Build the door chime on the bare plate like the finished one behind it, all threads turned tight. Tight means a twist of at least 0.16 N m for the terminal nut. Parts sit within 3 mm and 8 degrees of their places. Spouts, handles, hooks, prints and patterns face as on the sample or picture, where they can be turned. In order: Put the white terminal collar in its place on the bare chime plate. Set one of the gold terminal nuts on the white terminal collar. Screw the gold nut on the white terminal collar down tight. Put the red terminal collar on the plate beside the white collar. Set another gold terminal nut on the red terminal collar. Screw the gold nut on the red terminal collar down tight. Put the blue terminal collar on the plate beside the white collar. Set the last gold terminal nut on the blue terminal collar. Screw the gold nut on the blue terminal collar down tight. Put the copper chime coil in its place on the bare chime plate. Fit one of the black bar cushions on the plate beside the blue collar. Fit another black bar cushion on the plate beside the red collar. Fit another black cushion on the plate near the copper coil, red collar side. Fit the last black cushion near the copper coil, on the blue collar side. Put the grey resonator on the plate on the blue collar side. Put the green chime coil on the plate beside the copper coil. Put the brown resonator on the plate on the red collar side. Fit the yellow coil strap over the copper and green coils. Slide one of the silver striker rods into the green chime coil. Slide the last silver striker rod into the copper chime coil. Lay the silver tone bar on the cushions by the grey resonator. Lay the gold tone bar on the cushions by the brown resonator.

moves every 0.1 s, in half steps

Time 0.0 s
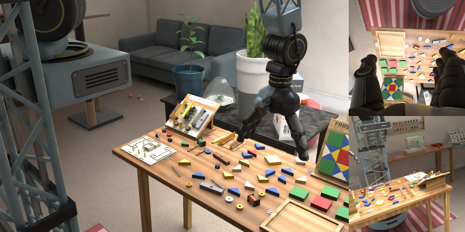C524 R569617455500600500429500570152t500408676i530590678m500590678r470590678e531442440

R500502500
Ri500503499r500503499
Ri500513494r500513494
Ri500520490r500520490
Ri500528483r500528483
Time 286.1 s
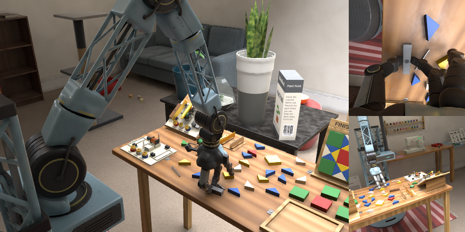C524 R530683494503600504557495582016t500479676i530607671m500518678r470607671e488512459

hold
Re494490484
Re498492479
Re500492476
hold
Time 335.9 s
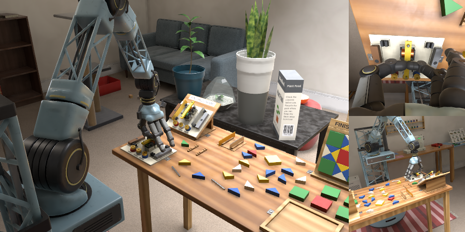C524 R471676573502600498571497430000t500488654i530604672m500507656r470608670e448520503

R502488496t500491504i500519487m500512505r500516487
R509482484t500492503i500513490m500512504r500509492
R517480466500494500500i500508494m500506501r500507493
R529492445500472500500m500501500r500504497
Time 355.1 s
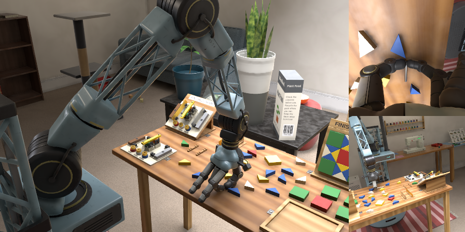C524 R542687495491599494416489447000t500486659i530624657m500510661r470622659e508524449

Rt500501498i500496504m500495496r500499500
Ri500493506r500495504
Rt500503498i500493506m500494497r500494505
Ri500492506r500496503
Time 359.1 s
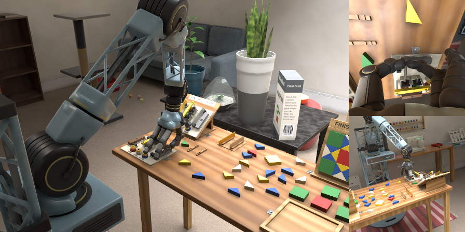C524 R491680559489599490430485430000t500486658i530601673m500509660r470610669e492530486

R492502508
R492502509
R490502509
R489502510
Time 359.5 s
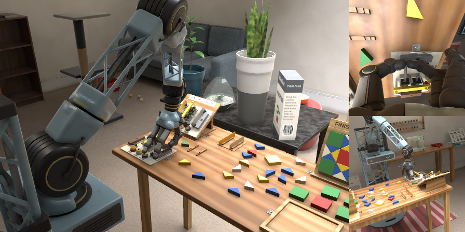C524 R490680560489599490431485429000t500486658i530601673m500509660r470610669e492530487

R485502515
R480502522
R474502524
R473502525
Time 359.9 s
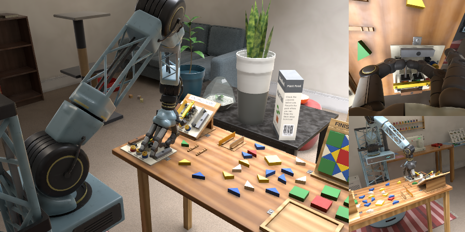C524 R486680564489599490431485429000t500486658i530601673m500509660r470610669e490531490

R476502524
R477502523
R478502521
R485502515
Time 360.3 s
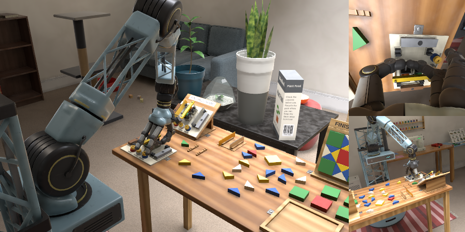C524 R481680569489599490431485429000t500486658i530601673m500509660r470610669e488532493

hold
hold
hold
R500500500t500502499m500497499r500501500
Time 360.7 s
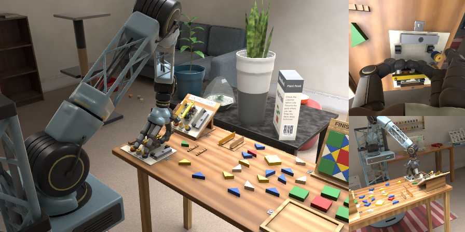C524 R480680570489599490431485429000t500486658i530601673m500509660r470610669e488533494

Rt500499500m500499500
R500500500m500501500
Rt500499500r500499501
Rt500499500m500502500r500500501
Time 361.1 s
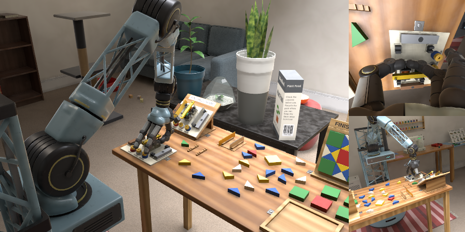C524 R480680570489599490431485429001t500485658i530601673m500509660r470610669e488533494

Rt500496500i500510494m500506500r500506496
Rt500494500i500515491m500508500r500508494
Rt500496500i500515490r500506495
Ri500513491r500506495
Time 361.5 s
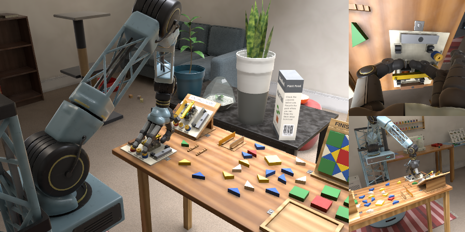C524 R480680570489599490431485429013t500480658i530614665m500516660r470616665e488533494

Ri500509493r500507494
Ri500506495r500508493
hold
Ri500504496
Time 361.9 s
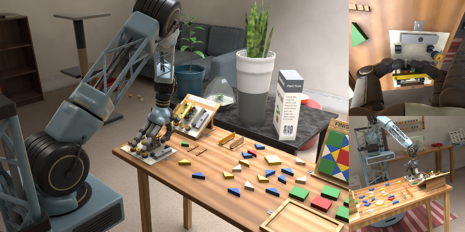C524 R480680570489599490431485429015t500480658i530621660m500518661r470623659e488533494

R503492499
R504474500
R513450501503500497500
R522432501508500491500
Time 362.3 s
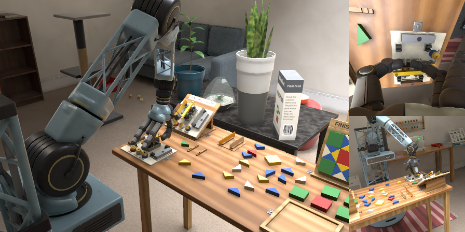C524 R481675570489599491431486429015t500480658i530622660m500518661r470625657e487530491

R529422499510500487500
R531422498513500486500
R528438501509500489500
R522462501506500492500
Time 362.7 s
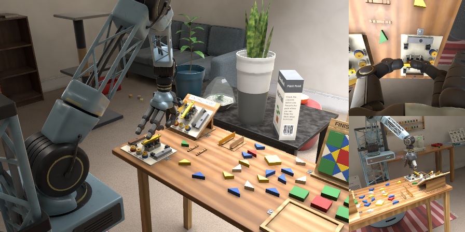C524 R487659570498600499430498428015t500480658i530622660m500518661r470625657e481519482

R512486499
R507500499501500498500
R503502499
hold
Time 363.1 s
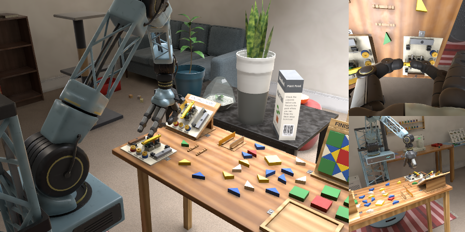C524 R489657570500600500430500428015t500480658i530622660m500518661r470625657e480517481

hold
Rt500498503m500503502
Rt500483514m500518513
Rt500459521m500544520
Rt500441516m500559515
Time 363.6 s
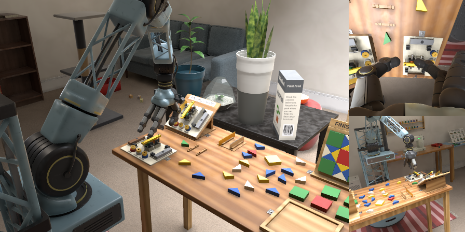C524 R489657570500600500430500428050t500464672i530622660m500537675r470625657e480517481

Rt500444505m500552504
Rt500466498m500531497
Rt500482495
hold
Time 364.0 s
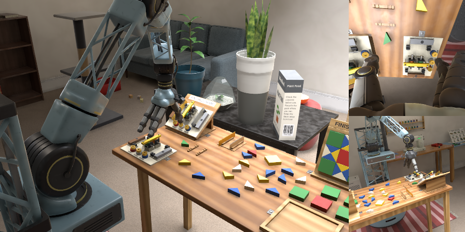C524 R489657570500600500430500428152t500412678i530622660m500588679r470625657e480517481

hold
R504502500500510500500t500501499i500503497m500497500
R511502500502520501500t500505500m500493500
R517502501502530501500t500508500m500491500
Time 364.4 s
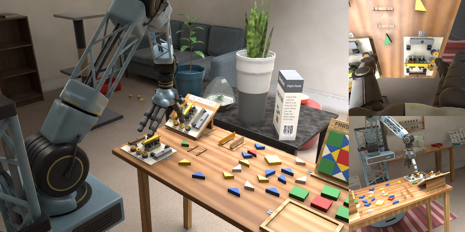C524 R490657570500600500426500433151t500411676i530621660m500586679r470625657e480517481

R521504503502538501500t500510500m500490500
R525504502499548502500t500510499m500490499
R528504501499554502500t500508499m500490499
R532504501500558500500t500507500m500490500
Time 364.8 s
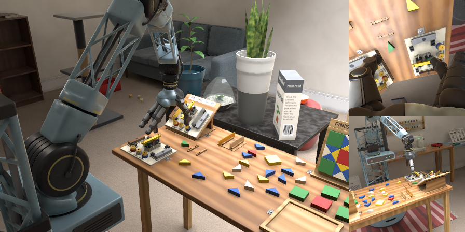C524 R495658570499600500409499459126t500423676i530621661m500572678r470625657e479518482

R532504501502558501500t500506500m500490500e481490503
R531504503502558501500t500507500m500489500
R531502503502558501500t500508500m500489500
R532504501499558502500t500508500m500489500
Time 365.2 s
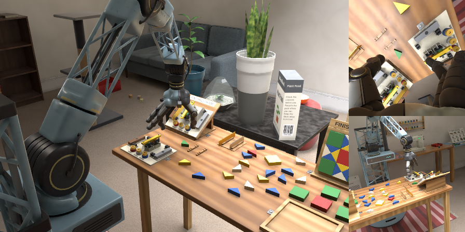C524 R501658571499600502400499499106t500430676i530621661m500559678r470625657e477517484

R530504500499558502500t500508500m500488500
R530504500500558500500t500509500m500488500
R532504501502558501500t500509500m500488500
R532504501502558501500t500509499m500489500
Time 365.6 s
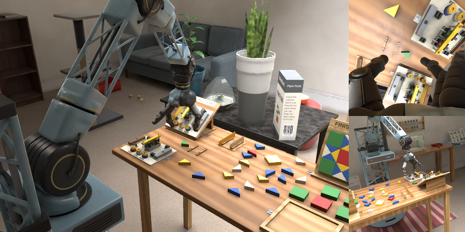C524 R506658571499600502406498535085t500438676i530621661m500547678r470625657e476518486

R532506501501560503500t500509500m500489500
R530504502500558500500t500509500m500488500
R531502503500558500500t500510500m500488500
R531504503500558500500t500511500m500488500
